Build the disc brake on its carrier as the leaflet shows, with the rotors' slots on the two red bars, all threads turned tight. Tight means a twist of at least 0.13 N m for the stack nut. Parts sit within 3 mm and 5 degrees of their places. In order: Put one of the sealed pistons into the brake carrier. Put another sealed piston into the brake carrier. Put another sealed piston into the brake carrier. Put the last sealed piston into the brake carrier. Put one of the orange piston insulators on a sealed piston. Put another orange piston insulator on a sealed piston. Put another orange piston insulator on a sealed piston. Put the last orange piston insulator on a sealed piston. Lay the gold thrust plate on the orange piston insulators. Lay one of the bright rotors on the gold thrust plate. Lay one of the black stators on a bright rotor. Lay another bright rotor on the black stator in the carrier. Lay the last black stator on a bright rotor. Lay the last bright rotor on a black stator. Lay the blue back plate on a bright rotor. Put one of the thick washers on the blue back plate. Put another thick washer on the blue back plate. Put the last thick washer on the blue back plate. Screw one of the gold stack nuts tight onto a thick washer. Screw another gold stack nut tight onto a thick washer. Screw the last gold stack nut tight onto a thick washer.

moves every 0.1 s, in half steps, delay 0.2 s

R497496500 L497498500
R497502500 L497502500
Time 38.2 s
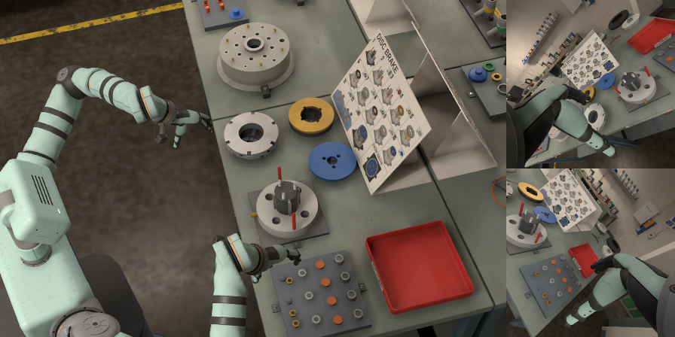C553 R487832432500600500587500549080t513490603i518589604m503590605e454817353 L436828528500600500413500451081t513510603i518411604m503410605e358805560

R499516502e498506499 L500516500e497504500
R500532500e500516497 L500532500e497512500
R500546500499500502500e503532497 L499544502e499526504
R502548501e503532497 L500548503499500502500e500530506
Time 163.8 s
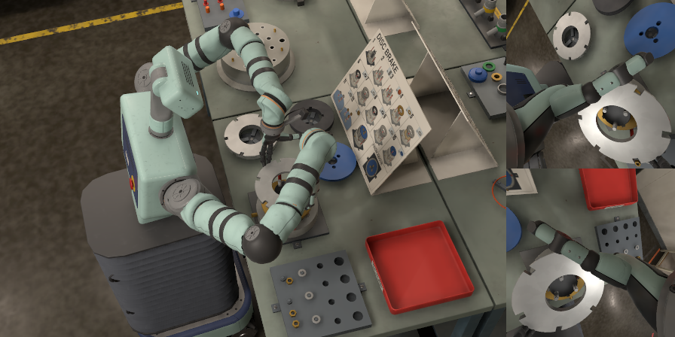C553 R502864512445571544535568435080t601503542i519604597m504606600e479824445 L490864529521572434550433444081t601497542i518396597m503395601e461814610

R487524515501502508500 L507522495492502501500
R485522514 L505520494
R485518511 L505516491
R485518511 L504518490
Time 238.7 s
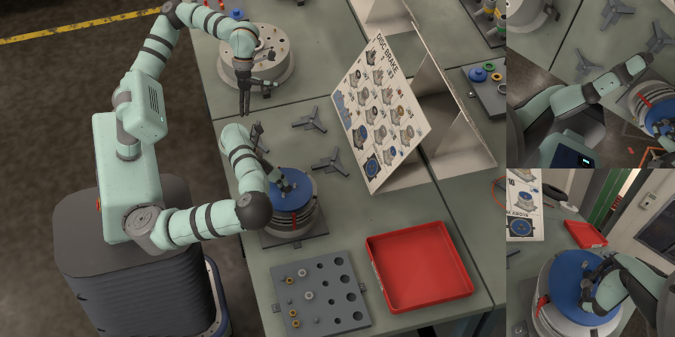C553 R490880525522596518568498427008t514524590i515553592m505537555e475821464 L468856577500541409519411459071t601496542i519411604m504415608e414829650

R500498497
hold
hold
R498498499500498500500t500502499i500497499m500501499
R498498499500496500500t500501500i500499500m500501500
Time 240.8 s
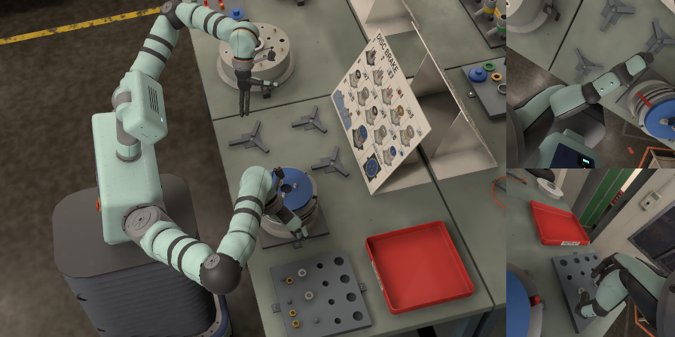C553 R500880480509599508570500428019t513517590i514561592m505537562e456823426 L468856576500541409519411459071t601496542i519411604m504415608e414829650

R521558409492502506500
R518556418493502505500
R512550434495502506500
R511540451
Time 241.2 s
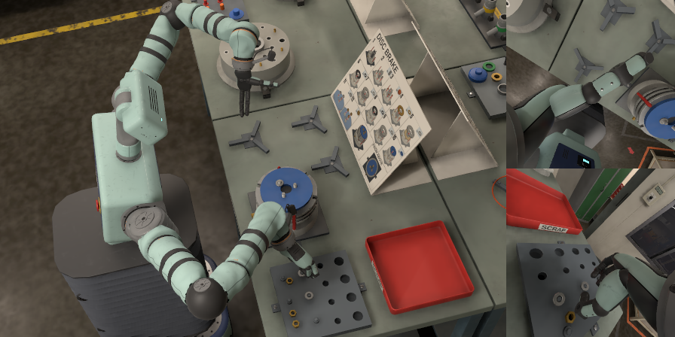C553 R505893459503600503569500427019t513517590i514561592m505537562e448831415 L468856576500541409519411459071t601496542i519411604m504415608e414829650

R507528471497500500500
R502516486497500500500
R498506496
hold
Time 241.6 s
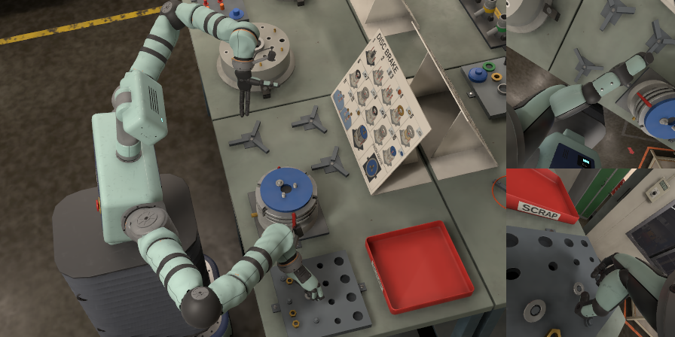C553 R507901450500600500568500427019t513517590i514561592m505537562e445834411 L468856576500542409519411459071t601496542i519411604m504415608e414829650

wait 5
R499496502
hold
hold
R497504503t500503500i500497499
R497510503t500502500
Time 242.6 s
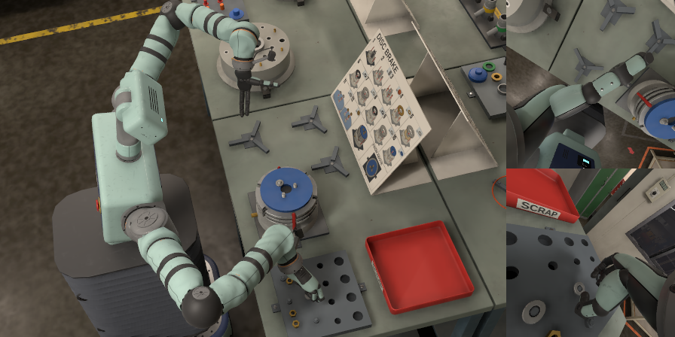C553 R507902450500600500568500427019t513517590i514561592m505537562e445835412 L468856576500541409519411459071t601496542i519411604m504415608e414829650

R497516500t501504499i501496498m500500497
R497522500t501500500i500499500m500499500
R496518502t500501500i500498500m500499500
R499508502i500501501m500500502
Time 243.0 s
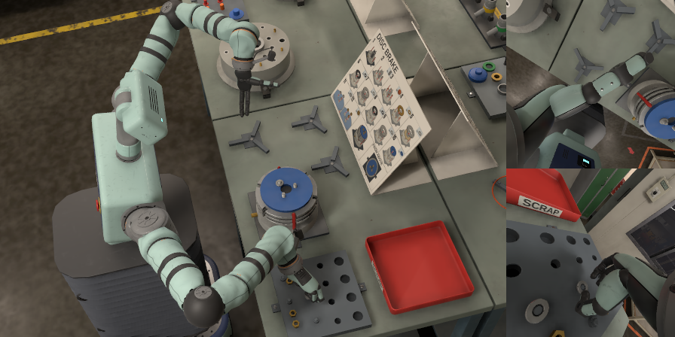C553 R507905450500600500568500427015t514520590i514558591m505537562e446835412 L468856576500541409519411459071t601496542i519411604m504415608e414829650

R497502500
hold
hold
hold
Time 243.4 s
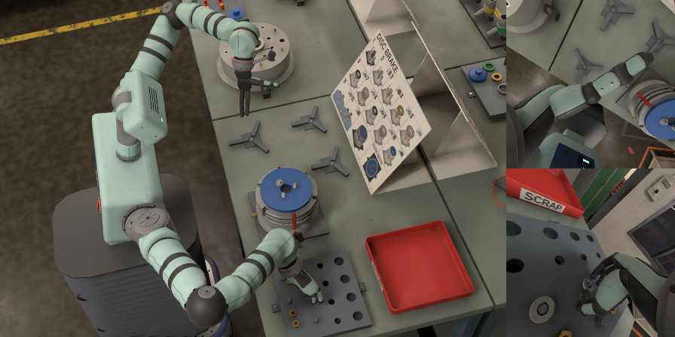C553 R507908450500600500568500427014t514521590i514558591m505537562e447836412 L468856576500542409519411459071t601496542i519411604m504415608e414829650

Rt501505500i501495500
R500496500500496500500
R498496499500494500500i500495500
R498496499500494500500t500500501i500499500
R497498500500494500500t500500499i500498499m500500499
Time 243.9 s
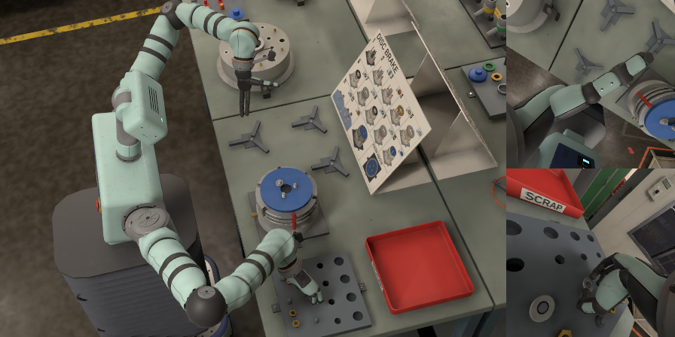C553 R507908450500600500569500428009t514524590i515555592m505537563e447836412 L468856576500541409519411459071t601496542i519411604m504415608e414829650

R497498500500494500500t500502498i501497498m500500497
hold
R499498502500496500500t500503499i500496499m500500497
R499498502500494500500t500503499m500500497
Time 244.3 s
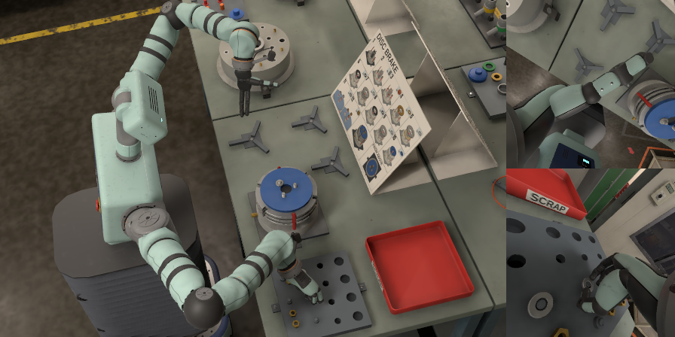C553 R507908450500600500572500431009t514523590i515554591m505537561e446836411 L468856576500541409519411459071t601496542i519411604m504415608e414829650

R497496500500494500500
R497494500m500500497
R498488499
R498478499
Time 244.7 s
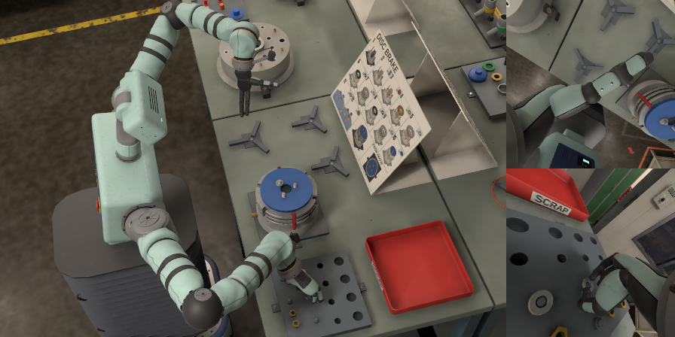C553 R507908450500600500575500434009t514524590i515553591m505537558e445836411 L468856576500541409519411459071t601496542i519411604m504415608e414829650

R497470503m500501498
R497460513501500498500
R495452524
R493446542503502497500
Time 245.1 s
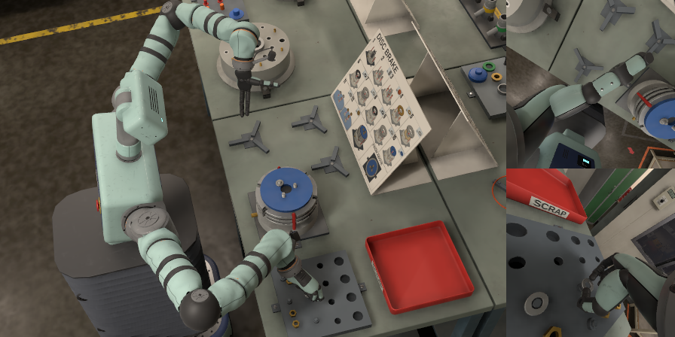C553 R507904450500600500575500434009t514524590i515553592m505537555e444836410 L468856576500541409519411459071t601496542i519411604m504415608e414829650

R493444560504502495500
R492442576504504495500
R489440589504504495500e550466552
R488440596505504494500
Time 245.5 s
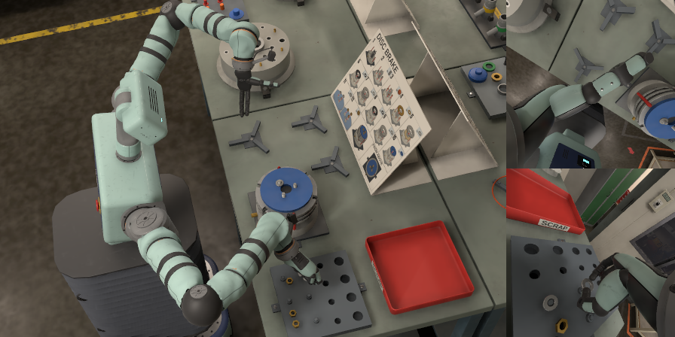C553 R506893459502600502575500433009t514524590i515553592m505538554e446833413 L468856576500542409519411459071t601496542i519411604m504415608e414829650

R488440599507504495500
R488446599507504495500
R489452601507504495500
R489464604508504494500
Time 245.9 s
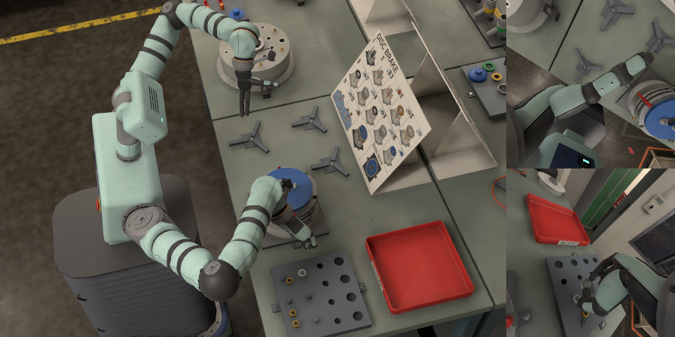C553 R504880480506600506572499431009t514524590i515553592m505538554e457825425 L468856576500542409519411459071t601496542i519411604m504415608e414829650

R489476604507504492500
R487488600505504494500
R488500593507502495500
R489508573507502495500
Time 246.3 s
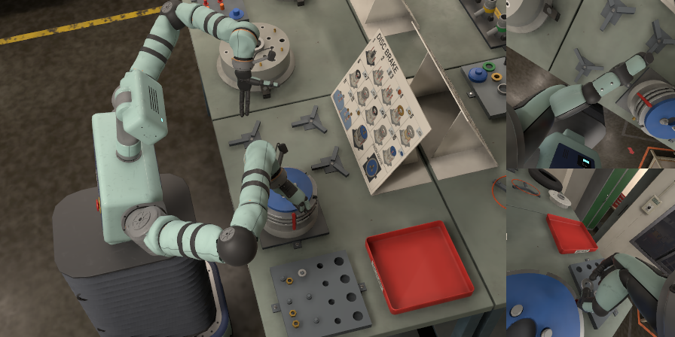C553 R503873503511599510570499428009t514524590i515553592m505538554e467819443 L468856576500542409519411459071t601496542i519411604m504415608e414829650

R492512552505502497500
R495510530
R497508513503500497500
R499504502
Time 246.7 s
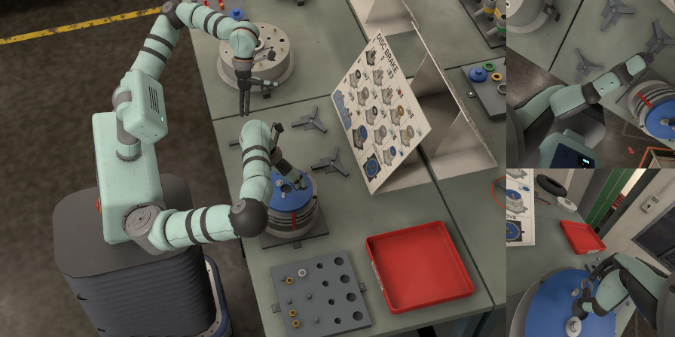C553 R501874520515598513568500426009t514524590i515553592m505538554e472818459 L468856577500541409519411459071t601496542i519411604m504415608e414829650

R498500499
hold
R498498499
hold
